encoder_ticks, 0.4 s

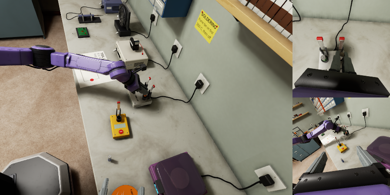R joints 153 96 29 108 -13 -62 138, 503 -300 255, 42 86 -30, 85 -49 -21, 94. L joints 64 20 122 65 21 67 10, 758 114 105, 69 -15 -71, -21 -98 0, 12. Torso joints 714. Camera 448 -359 783, 35 50 -79, 91 -36 17
3786,3140,2375,3275,1903,1347,3613,94,2779,2273,3432,2785,2281,2813,2161,12,714

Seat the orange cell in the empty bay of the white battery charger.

3786,3140,2375,3275,1903,1347,3613,94,2769,2269,3430,2776,2279,2795,2167,0,714
